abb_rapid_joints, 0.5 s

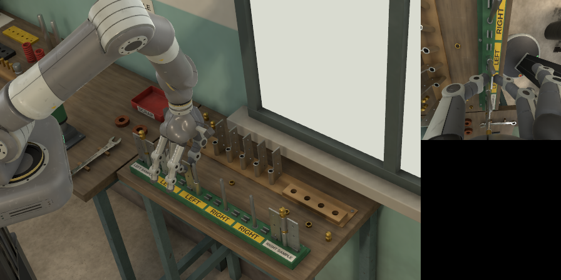R joints 23 50 46 123 -74 49 -156, 448 112 127, -9 -6 -99, -85 -51 11, 6, tips 0 -15 175, 30 94 176, 0 14 178, -30 95 176. Torso joints 946. Camera 301 -1243 1365, 12 75 -65, 95 -28 -14
MoveAbsJ [22.9,50.4,45.8,123.5,-74.2,48.7,-155.6], vmax, fine, tool0;
g_MoveTo 5.7;
Set_thumb [0.0,-14.9,175.5];
Set_index [30.3,94.3,175.8];
Set_middle [0.0,14.1,177.8];
Set_ring [-30.3,94.6,176.1];
Set_torso [945.5];

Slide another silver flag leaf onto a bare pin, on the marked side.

MoveAbsJ [24.9,48.9,48.6,124.0,-72.9,50.8,-157.0], vmax, fine, tool0;
g_MoveTo 14.9;
Set_thumb [0.0,-20.2,175.4];
Set_index [30.3,123.3,157.8];
Set_middle [0.0,18.6,177.8];
Set_ring [-30.3,123.2,157.8];
